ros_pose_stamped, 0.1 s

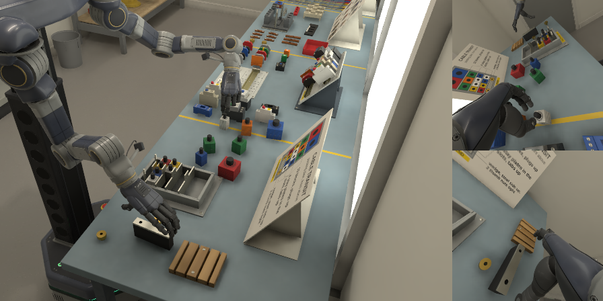R 480 -313 98, -1 -9 -100, 100 -10 0, 96, tips 15 -36 106, 21 130 107, 4 130 108, -12 131 105, -31 124 85. L 489 305 100, 0 0 -100, -30 95 0, 21, tips 15 -29 124, 24 -65 126, 7 -64 125, -10 -40 66, -22 -39 60. Base. Camera 877 -953 960, -22 74 -63, 95 32 5
right_pose: {position: {x: 0.4799, y: -0.3132, z: 0.0977}, orientation: {x: 0.739, y: 0.672, z: -0.034, w: 0.028}}
right_gripper: {position: 0.0960}
right_thumb: {thumb_x: 0.0149, thumb_y: -0.0361, thumb_z: 0.1058}
right_index: {index_x: 0.0209, index_y: 0.1296, index_z: 0.1070}
right_middle: {middle_x: 0.0040, middle_y: 0.1304, middle_z: 0.1084}
right_ring: {ring_x: -0.0124, ring_y: 0.1310, ring_z: 0.1049}
right_little: {little_x: -0.0307, little_y: 0.1239, little_z: 0.0848}
left_pose: {position: {x: 0.4891, y: 0.3050, z: 0.0999}, orientation: {x: 0.153, y: -0.988, z: 0.001, w: 0.000}}
left_gripper: {position: 0.0209}
left_thumb: {thumb_x: 0.0150, thumb_y: -0.0289, thumb_z: 0.1242}
left_index: {index_x: 0.0238, index_y: -0.0651, index_z: 0.1257}
left_middle: {middle_x: 0.0067, middle_y: -0.0644, middle_z: 0.1252}
left_ring: {ring_x: -0.0100, ring_y: -0.0400, ring_z: 0.0659}
left_little: {little_x: -0.0215, little_y: -0.0386, little_z: 0.0598}
base: {forward: 0.0000, left: 0.0000, turn_left: 0.000}

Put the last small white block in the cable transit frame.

right_pose: {position: {x: 0.4799, y: -0.3130, z: 0.0978}, orientation: {x: 0.739, y: 0.672, z: -0.034, w: 0.028}}
right_thumb: {thumb_x: 0.0150, thumb_y: -0.0356, thumb_z: 0.1065}
right_index: {index_x: 0.0208, index_y: 0.1295, index_z: 0.1071}
right_middle: {middle_x: 0.0040, middle_y: 0.1302, middle_z: 0.1081}
right_ring: {ring_x: -0.0123, ring_y: 0.1312, ring_z: 0.1048}
right_little: {little_x: -0.0308, little_y: 0.1245, little_z: 0.0841}
left_pose: {position: {x: 0.4879, y: 0.3051, z: 0.0842}, orientation: {x: 0.153, y: -0.988, z: 0.001, w: 0.000}}
left_gripper: {position: 0.0116}
left_thumb: {thumb_x: 0.0150, thumb_y: -0.0329, thumb_z: 0.1242}
left_index: {index_x: 0.0238, index_y: -0.0591, index_z: 0.1257}
left_middle: {middle_x: 0.0067, middle_y: -0.0594, middle_z: 0.1252}
left_ring: {ring_x: -0.0102, ring_y: -0.0403, ring_z: 0.0654}
left_little: {little_x: -0.0213, little_y: -0.0386, little_z: 0.0598}
base: {forward: 0.0000, left: -0.0001, turn_left: 0.000}
